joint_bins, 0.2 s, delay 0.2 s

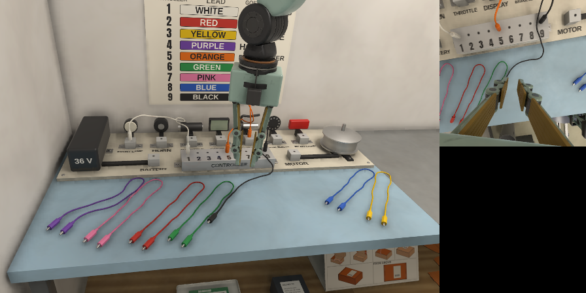R joints -45 47 101 1 32 61, 593 558 979, 0 1 -100, -29 -96 -1, 27. Torso joints 252. Base. Camera -120 771 1414, 86 -17 -49, -16 -99 6

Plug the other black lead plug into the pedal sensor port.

132 134 121 159 146 110 38 128 128 128 128
